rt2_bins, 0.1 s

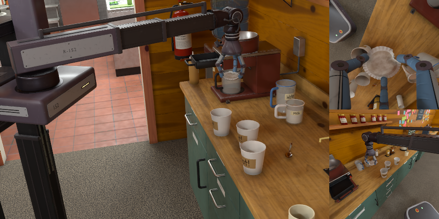R 605 577 234, 0 0 -100, 88 47 0, 70, tips 0 -47 147, 36 20 147, -36 20 147. Camera 945 -1105 837, -34 85 -40, 94 34 -8

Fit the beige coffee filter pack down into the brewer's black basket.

0 128 128 135 128 128 128 135 128 128 128 128 128 128 128 128 128
